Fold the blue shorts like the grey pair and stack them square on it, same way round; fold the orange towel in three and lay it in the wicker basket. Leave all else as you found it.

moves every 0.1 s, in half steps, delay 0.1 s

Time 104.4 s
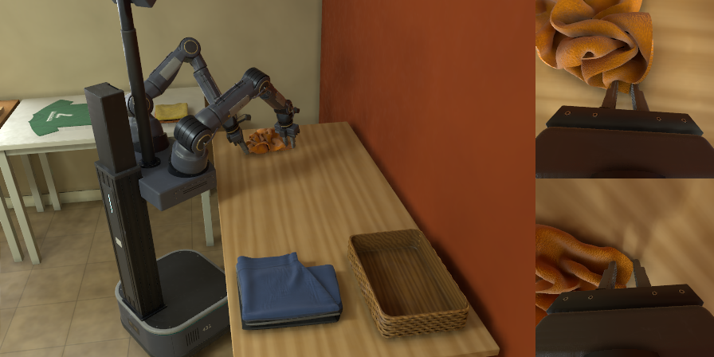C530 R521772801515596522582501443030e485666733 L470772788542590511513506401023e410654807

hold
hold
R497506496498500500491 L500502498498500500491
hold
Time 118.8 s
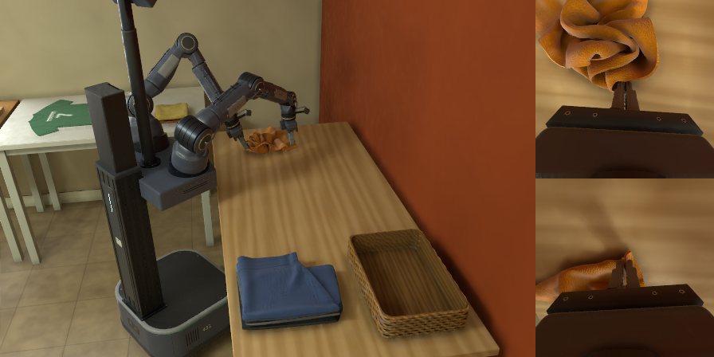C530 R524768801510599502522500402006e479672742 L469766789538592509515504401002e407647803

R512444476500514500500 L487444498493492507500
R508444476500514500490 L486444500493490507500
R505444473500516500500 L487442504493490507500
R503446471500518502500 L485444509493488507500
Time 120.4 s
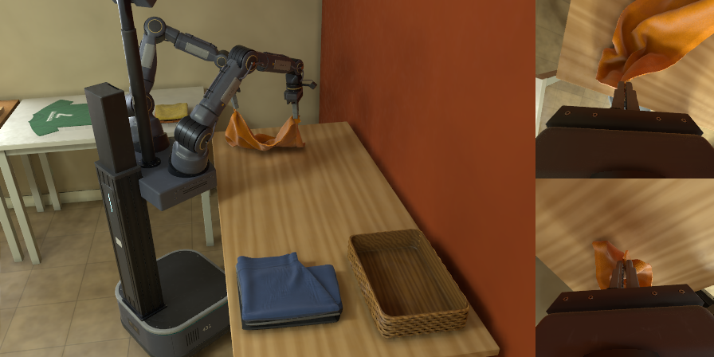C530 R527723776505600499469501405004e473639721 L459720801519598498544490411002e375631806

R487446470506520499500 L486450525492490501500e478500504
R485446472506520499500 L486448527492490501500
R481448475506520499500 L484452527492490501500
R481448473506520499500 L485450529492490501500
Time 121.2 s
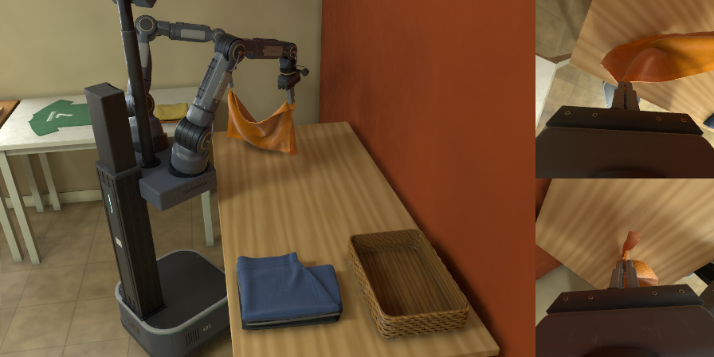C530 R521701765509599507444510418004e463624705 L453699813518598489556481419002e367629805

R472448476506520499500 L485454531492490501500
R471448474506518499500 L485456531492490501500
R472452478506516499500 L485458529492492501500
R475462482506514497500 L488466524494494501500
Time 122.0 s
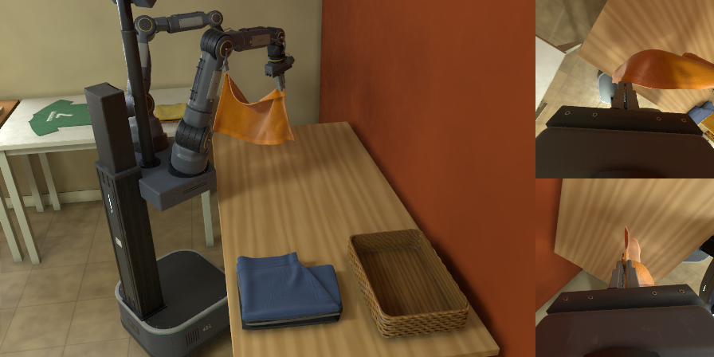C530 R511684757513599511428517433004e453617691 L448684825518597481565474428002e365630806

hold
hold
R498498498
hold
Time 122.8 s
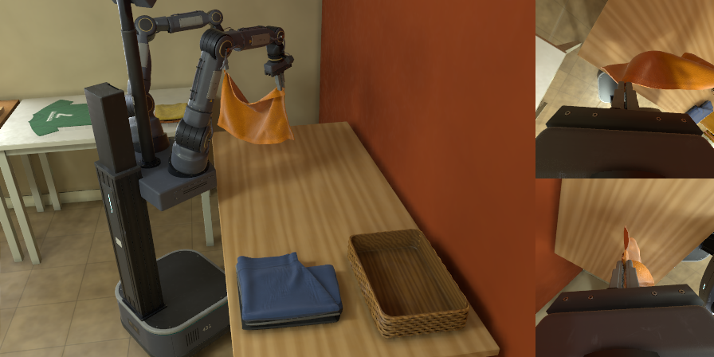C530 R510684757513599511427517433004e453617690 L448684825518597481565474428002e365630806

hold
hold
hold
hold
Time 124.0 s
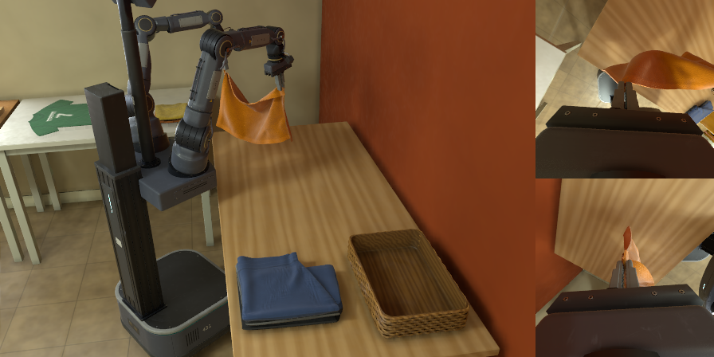C530 R510684757513599511427517433004e453617690 L448684825518597481565474428002e365630806

hold
hold
hold
hold
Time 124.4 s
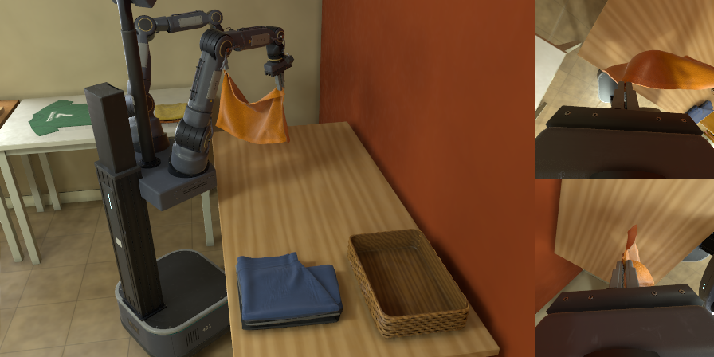C530 R510684757513599511427517433004e453617690 L448684825518597481565474428002e365630806

hold
hold
hold
hold
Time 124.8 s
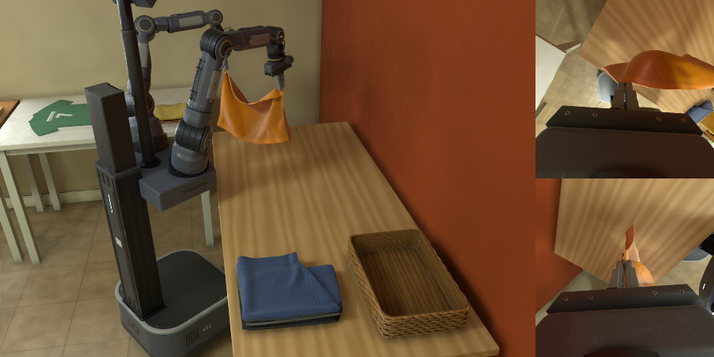C530 R510684757513599511427517433004e453617690 L448684825518597481565474428002e365630806

hold
hold
hold
hold
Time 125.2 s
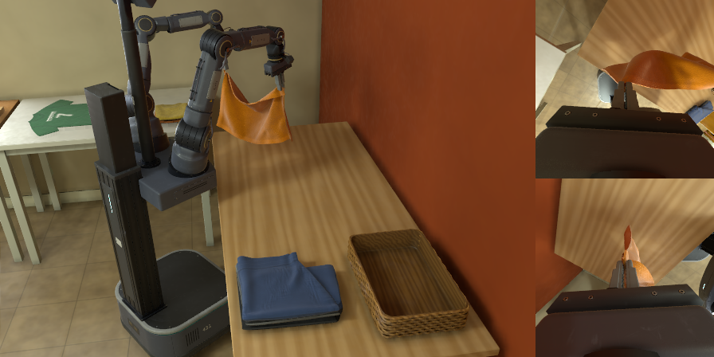C530 R510684757513599511427517433004e453617690 L448684825518597481565474428002e365630806

hold
hold
hold
hold
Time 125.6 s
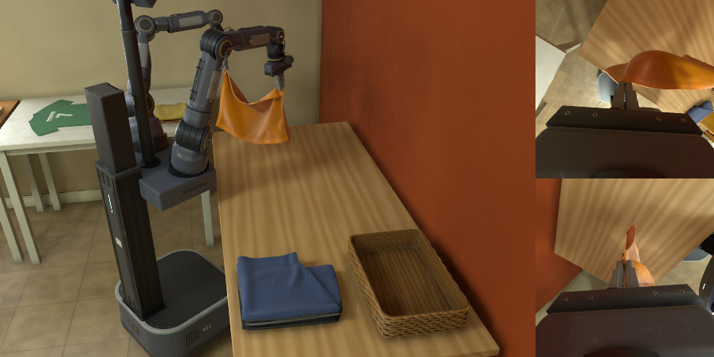C530 R510684757513599511427517433004e453617690 L448684825518597481565474428002e365630806

hold
hold
hold
hold
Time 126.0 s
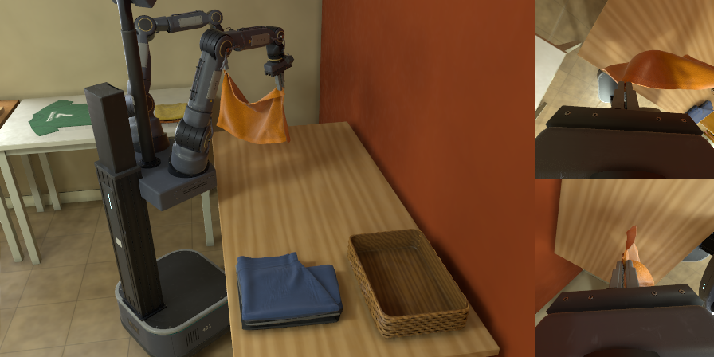C530 R510684757513599511427517433004e453617690 L448684825518597481565474428002e365630806

hold
hold
hold
hold
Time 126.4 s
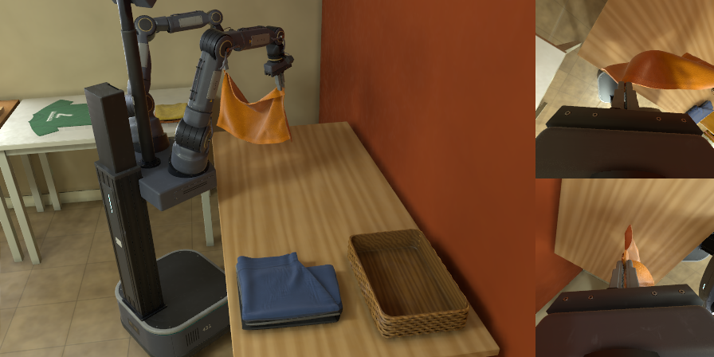C530 R510684757513599511427517433004e453617690 L448684825518597481565474428002e365630806

hold
hold
hold
hold
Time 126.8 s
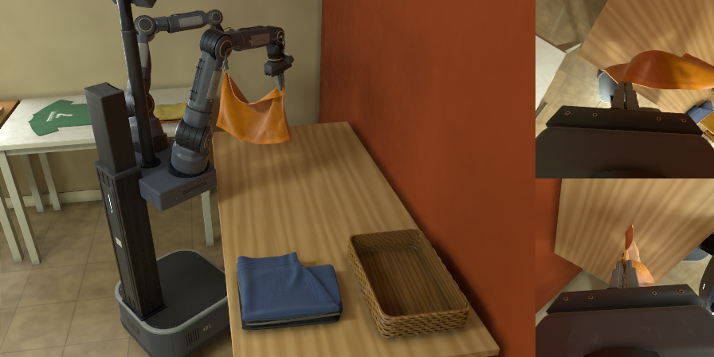C530 R510684757513599511427517433004e453617690 L448684825518597481565474428002e365630806

hold
hold
hold
hold
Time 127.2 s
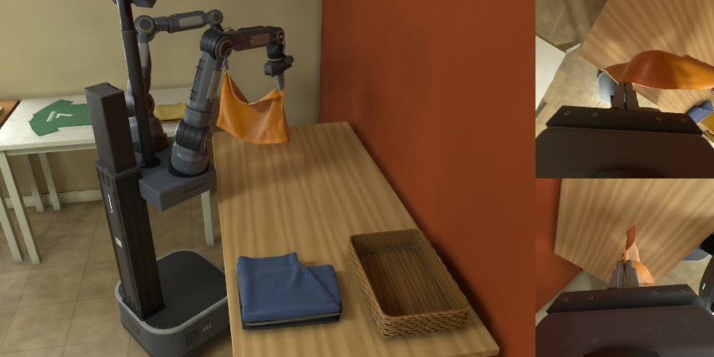C530 R510684757513599511427517433004e453617690 L448684825518597481565474428002e365630806

B500499497
B498497488
B496494474
R499498496502500500500 B494491460
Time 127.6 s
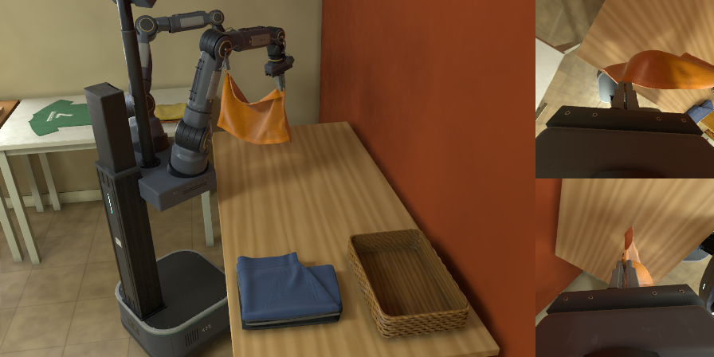C530 R512684754513599511426517435004e453617689 L451684823517597480563474427002e367630806

B493489448
B491486438
B490485431
B489483424
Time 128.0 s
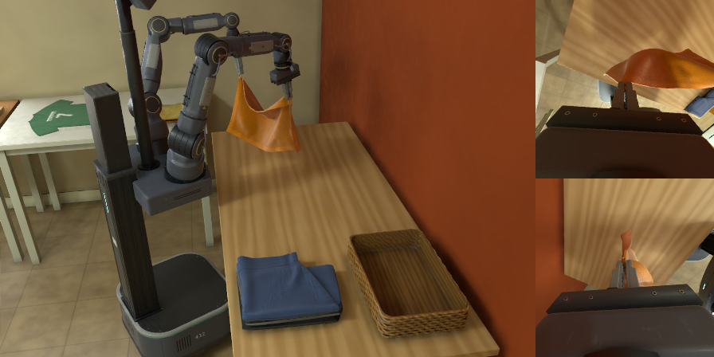C530 R518684726515599509417517447004e450617673 L469684805514597478551474418002e381630802

L499498496 B488483422
B488483421
B489484425
B490485432
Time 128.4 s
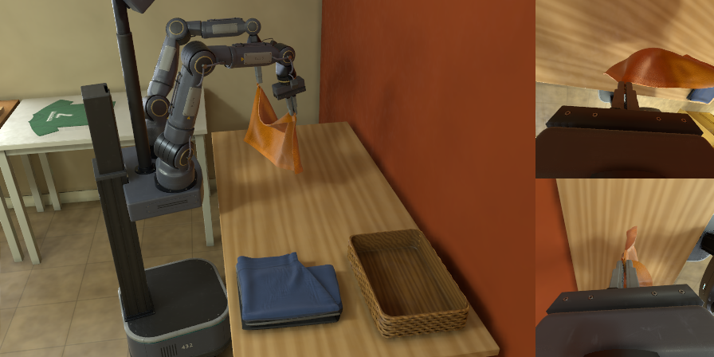C530 R520684686516598506407517467004e442617650 L490683773509597476532474409002e404630791

B491486437
B492489448
B494491460
B497494475
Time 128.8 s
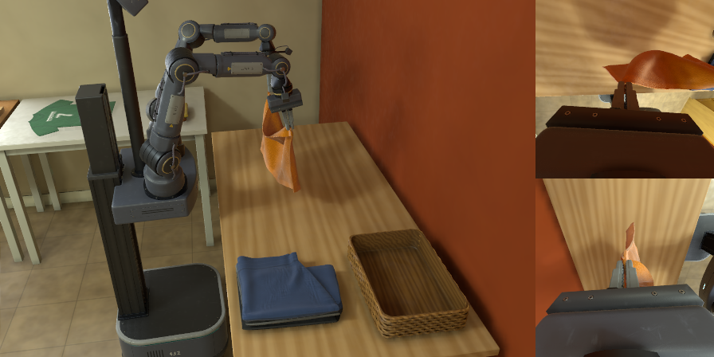C530 R515684657517598503403517484004e431617633 L500684747504597475516474405002e419630778

B499498489
hold
hold
hold
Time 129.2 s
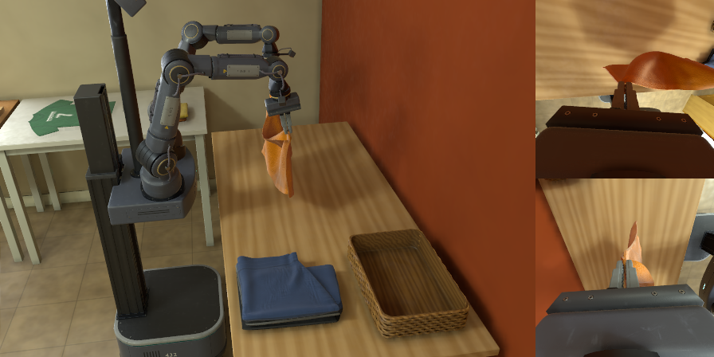C530 R514684652517599502402517487004e428617630 L502684743504597474513474404002e423630775

hold
hold
hold
hold
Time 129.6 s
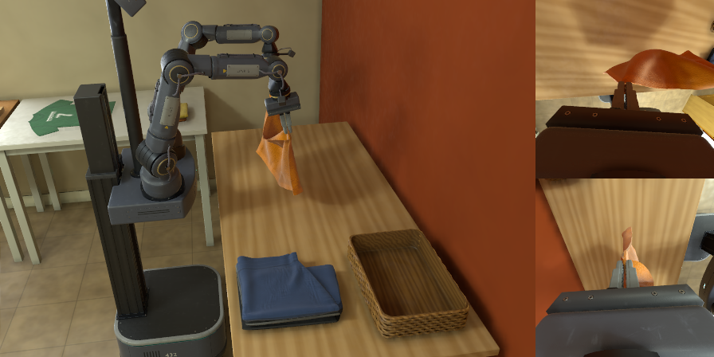C530 R514684652517599502402517487004e428617630 L502684743504597474513474404002e423630775

hold
hold
hold
hold
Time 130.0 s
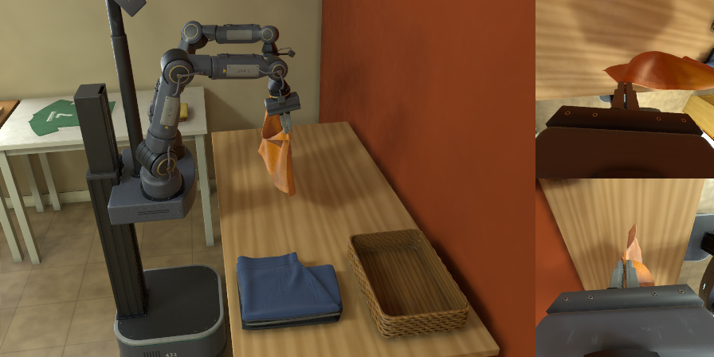C530 R514684652517599502402517487004e428617630 L502684743504597474513474404002e423630775

hold
hold
hold
hold
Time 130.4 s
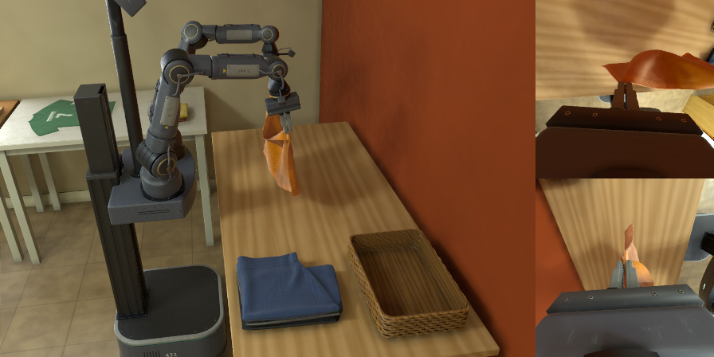C530 R514684652517599502402517487004e428617630 L502684743504597474513474404002e423630775

hold
hold
hold
hold
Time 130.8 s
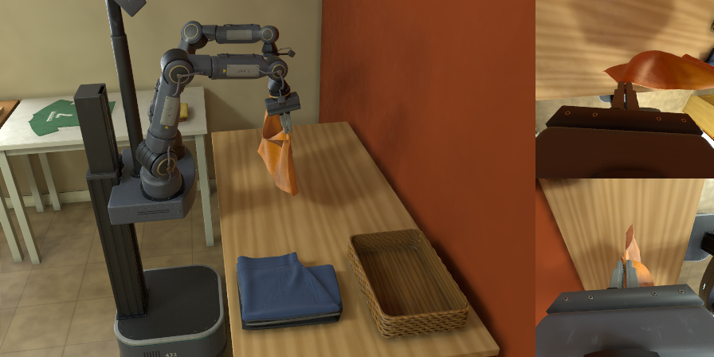C530 R514684652517599502402517487004e428617630 L502684743504597474513474404002e423630775

hold
hold
hold
hold
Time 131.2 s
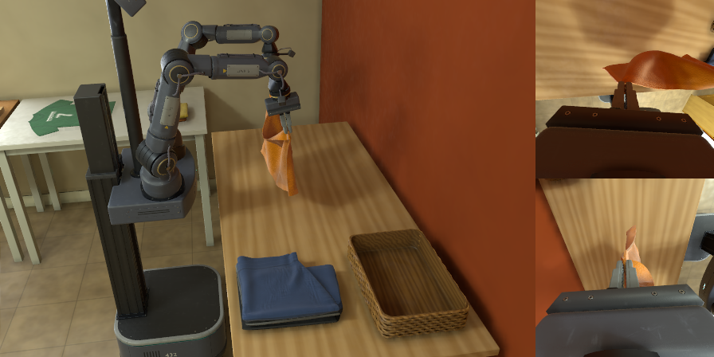C530 R514684652517599502402517487004e428617630 L502684743504597474513474404002e423630775

hold
hold
hold
hold
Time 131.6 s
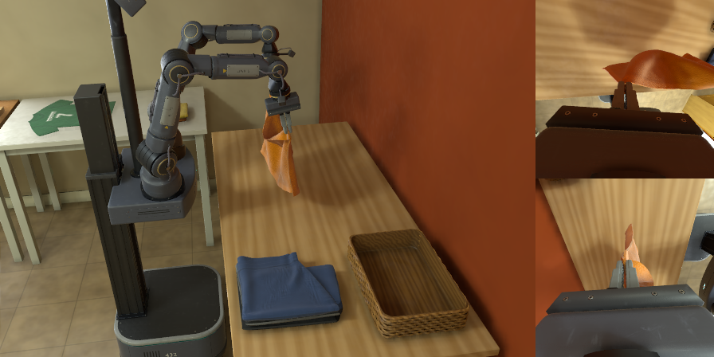C530 R514684652517599502402517487004e428617630 L502684743504597474513474404002e423630775

hold
hold
hold
hold
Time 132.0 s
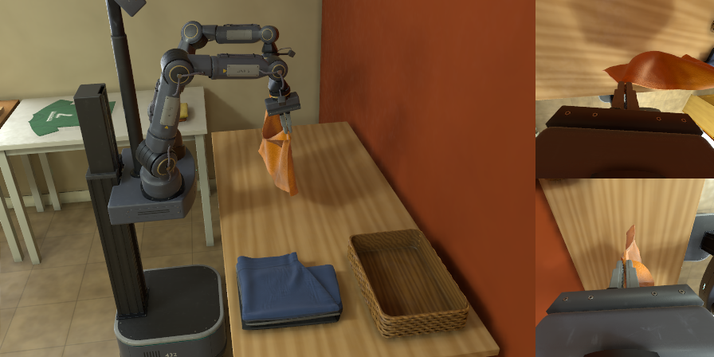C530 R514684652517599502402517487004e428617630 L502684743504597474513474404002e423630775

hold
hold
hold
hold
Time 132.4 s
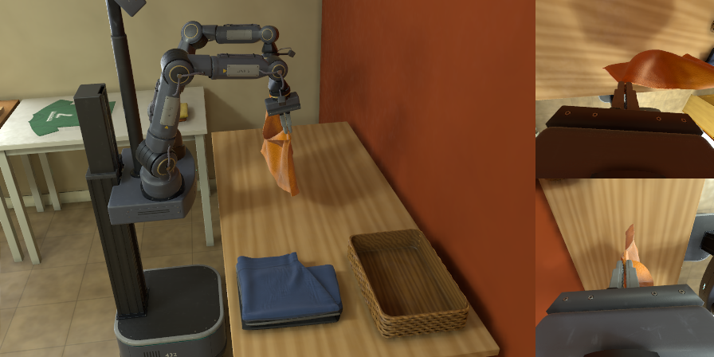C530 R514684652517599502402517487004e428617630 L502684743504597474513474404002e423630775

hold
hold
hold
hold
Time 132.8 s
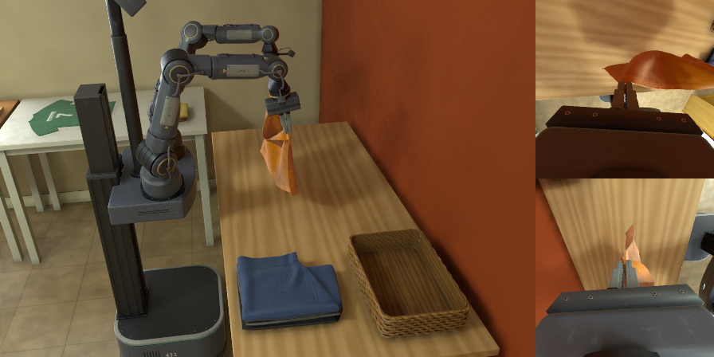C530 R514684652517599502402517487004e428617630 L502684743504597474513474404002e423630775

hold
hold
hold
hold
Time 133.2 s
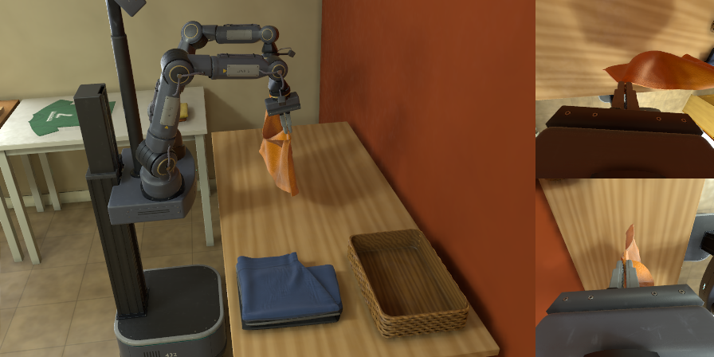C530 R514684652517599502402517487004e428617630 L502684743504597474513474404002e423630775

hold
hold
hold
hold
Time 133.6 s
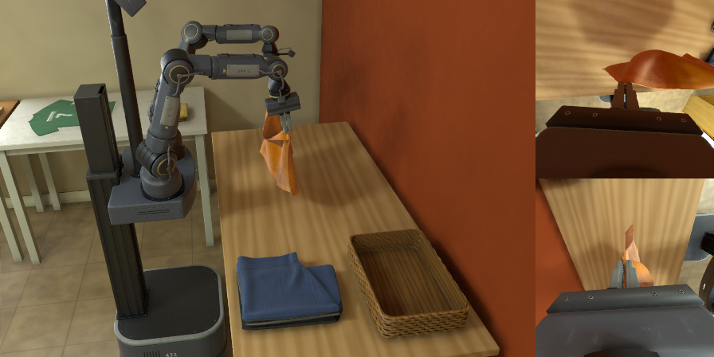C530 R514684652517599502402517487004e428617630 L502684743504597474513474404002e423630775

hold
hold
hold
hold
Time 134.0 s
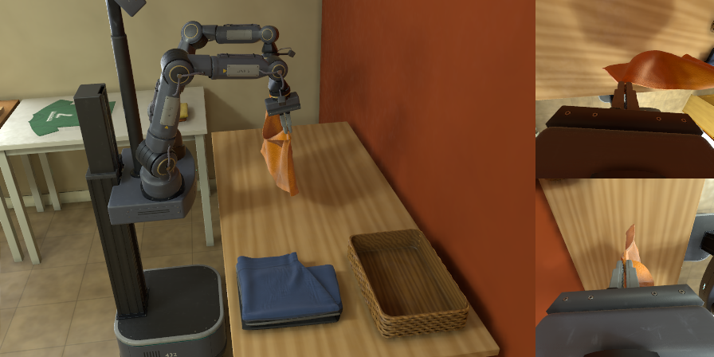C530 R514684652517599502402517487004e428617630 L502684743504597474513474404002e423630775

hold
hold
hold
hold
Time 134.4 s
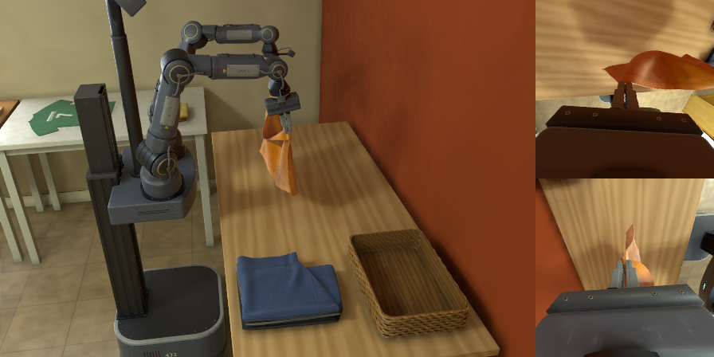C530 R514684652517599502402517487004e428617630 L502684743504597474513474404002e423630775

hold
hold
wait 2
R506502499 L507500503500500498500
R516508499502500498500 L515504507499498494500
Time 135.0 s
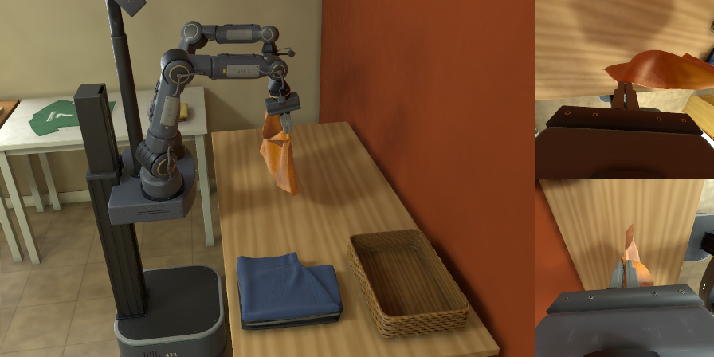C530 R514684652517599502402517487004e428617630 L502684743504597474513474404002e423630775

R529514501501500494500 L527508514499498492500
R537516502501502492500 L534508519500498490500
R545518502501502492500 L542510521500496488500
R551522501501502492500 L546512522500496486500
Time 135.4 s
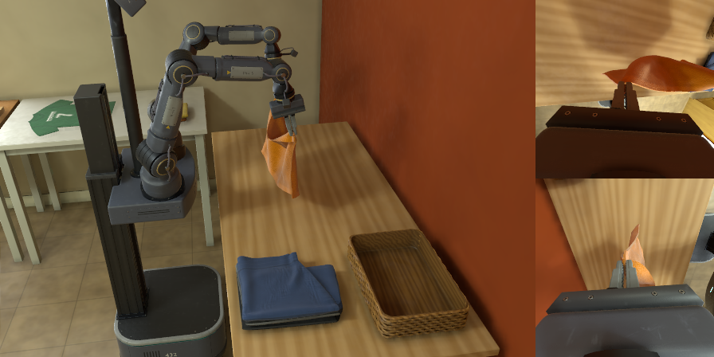C530 R519686652520598503403520487004e432618632 L507685746509596474513473405002e425631776

R551522501501500492500 L548512522497496484500
R551522501503500491500 L549510524497496484500
R551522501502500489500 L549510524499496484500
R551522501502502489500 L548512522500496486500
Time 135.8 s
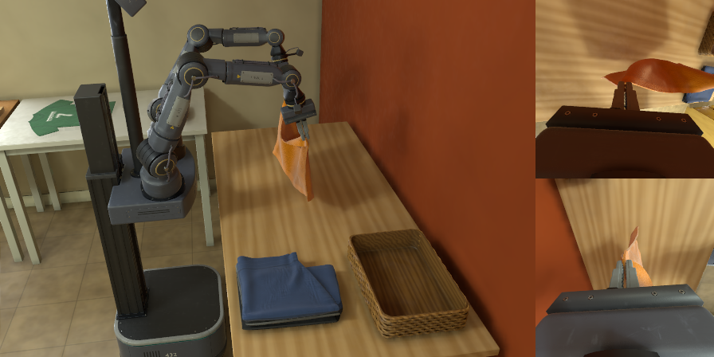C530 R530691653525597503404525487004e440621635 L517688751519594473513470405002e428634777

R549522502501502492500 L548510522500496486500
R551522501501500492500 L549510524497496484500
R551522503500500490500 L549510524497496484500
R549522502502500489500 L546512522500496486500
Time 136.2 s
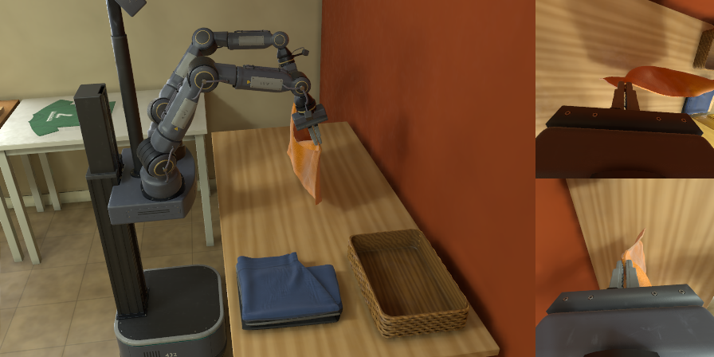C530 R541697653530595504406530488004e447626638 L528690756530592473512468406002e432638778

R545520500503502491500 L542510521500494488500
R538516500501502494500 L535508516500496488500
R529510501501500494500 L527504514498498490500
R518506501 L518502509499498494500
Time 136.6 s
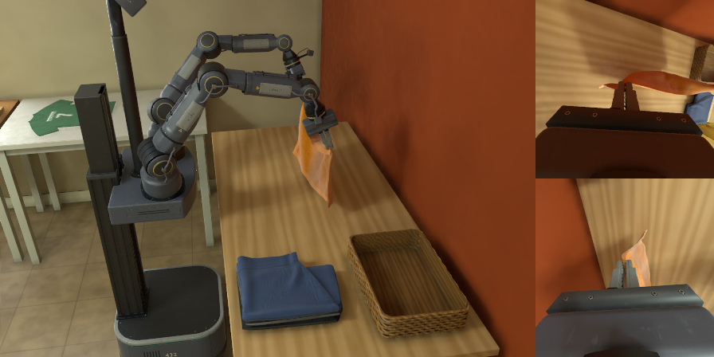C530 R551701654535594504407535489004e454631640 L538693760538588473512467407002e436642779

R508502499
hold
R498498498500500498500 L498498498
hold
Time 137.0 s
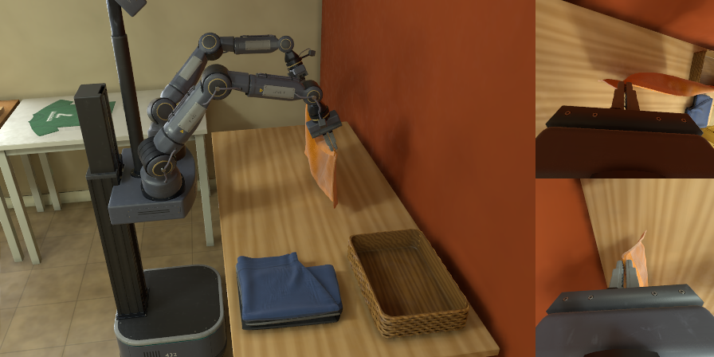C530 R554702654537593505408537488004e456632640 L540694762541587473512466407002e437643779

hold
hold
hold
hold
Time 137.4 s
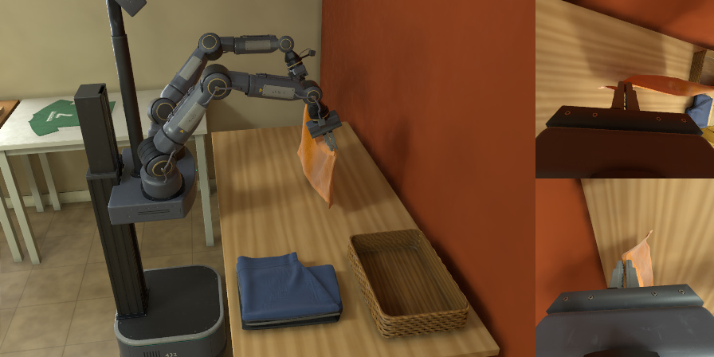C530 R554702654537593505408537488004e456632640 L540694762541587473512466407002e437643779

hold
R500498498
hold
hold
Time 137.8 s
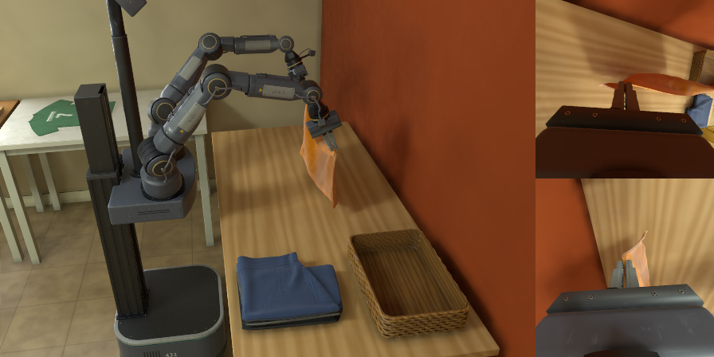C530 R554702654537593505408537488004e456632640 L540694762541587473512466407002e437643779

hold
hold
hold
hold
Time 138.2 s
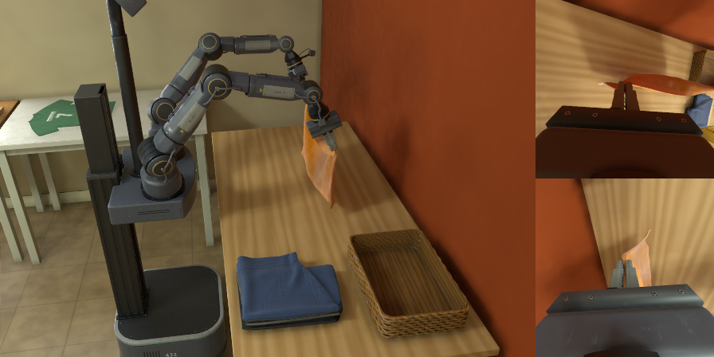C530 R554702654537593505408537488004e456632640 L540694762541587473512466407002e437643779

hold
hold
hold
hold
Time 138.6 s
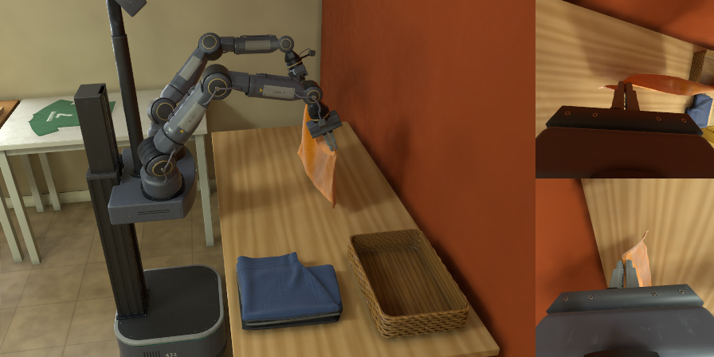C530 R554702654537593505408537488004e456632640 L540694762541587473512466407002e437643779

hold
hold
hold
hold
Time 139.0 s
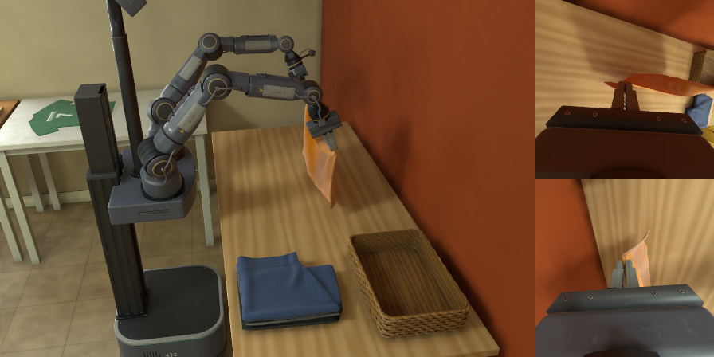C530 R554702654537593505408537488004e456632640 L540694762541587473512466407002e437643779

hold
hold
hold
hold
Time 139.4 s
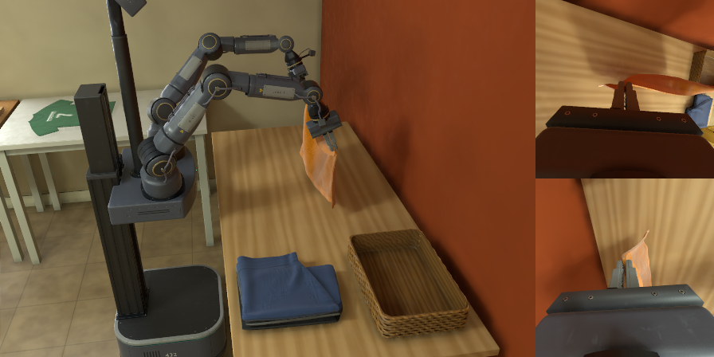C530 R554702654537593505408537488004e456632640 L540694762541587473512466407002e437643779

hold
hold
hold
hold
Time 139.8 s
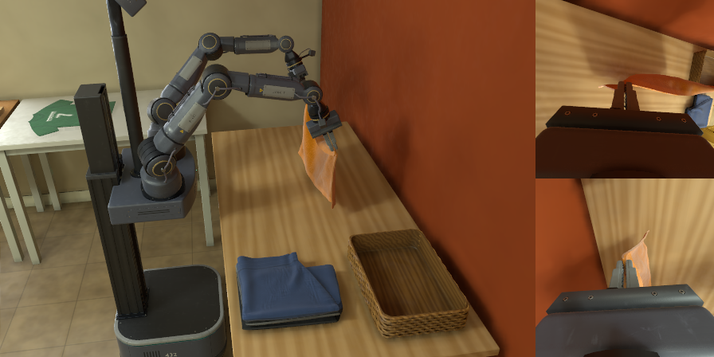C530 R554702654537593505408537488004e456632640 L540694762541587473512466407002e437643779

hold
hold
hold
R500508498 L500508500500500498500
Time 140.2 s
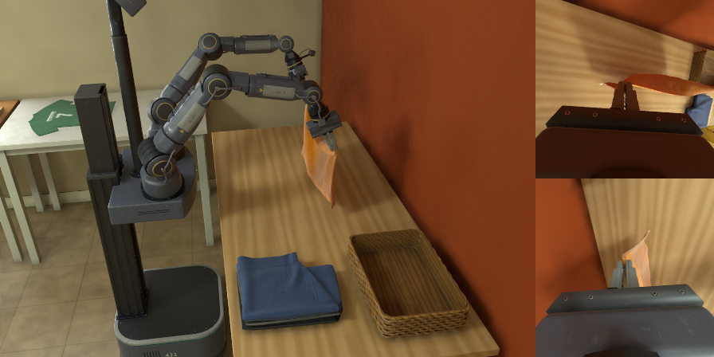C530 R554702654537593505408537488004e456632640 L540694762541587473512466407002e437643779

R504518497502500498500 L504520501
R506530499 L505534503497500496500
R504536499501500496500 L502540502e503520518
R496538499 L490540500497500496500
